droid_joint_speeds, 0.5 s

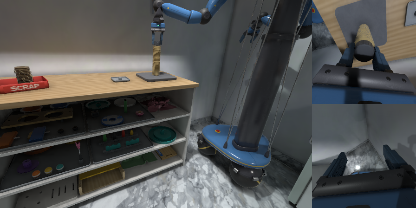R joints -32 -15 133 -15 -83 -158, 421 -68 1065, 61 9 -79, 14 -99 0, 94. L joints 99 30 74 0 -104 -91, -1 741 1010, 0 0 -100, -13 99 0, 47. Torso joints 822. Base. Camera -1139 669 996, 93 5 -37, 7 -100 4

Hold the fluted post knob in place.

[0.00, 0.00, 0.00, 0.00, 0.00, 0.00, 0.00, 0.00, 0.00, -0.01, 0.00, 0.00, -2.10, 0.62, 0.000, 0.000, 0.000, 0.000]
